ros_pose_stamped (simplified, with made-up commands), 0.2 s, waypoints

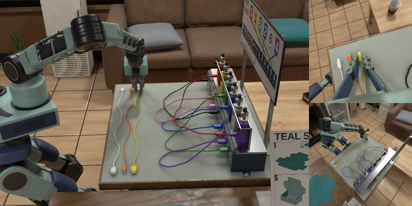R 500 36 803, 21 37 -90, 87 -49 0, 12. Base. Camera -139 -1312 1623, 40 75 -52, 87 -49 -3
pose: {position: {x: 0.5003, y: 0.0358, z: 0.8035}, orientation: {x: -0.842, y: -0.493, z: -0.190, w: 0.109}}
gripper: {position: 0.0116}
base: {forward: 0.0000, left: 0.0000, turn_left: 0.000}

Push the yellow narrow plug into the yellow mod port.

pose: {position: {x: 0.5069, y: 0.0310, z: 0.8195}, orientation: {x: -0.848, y: -0.482, z: -0.191, w: 0.107}}
gripper: {position: 0.0000}
